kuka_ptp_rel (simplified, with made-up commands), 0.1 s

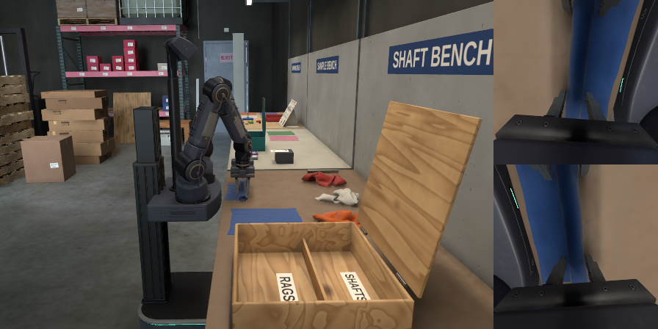R joints -36 27 -3 131 -25 37 -34, 285 -65 826, -2 0 -100, 100 -1 -2, 38. L joints -35 25 -4 132 -26 37 -36, 285 78 827, -1 0 -100, -100 -1 1, 38. Torso joints 435. Base. Camera 295 -1817 1374, 1 97 -23, 100 -1 -1

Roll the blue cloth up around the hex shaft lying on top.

R: PTP_REL {A1 1.94, A2 1.38, A3 1.00, A4 -2.08, A5 2.28, A6 2.92, A7 -2.63}
L: PTP_REL {A1 2.26, A2 1.33, A3 1.08, A4 -2.34, A5 2.49, A6 3.38, A7 -3.33}
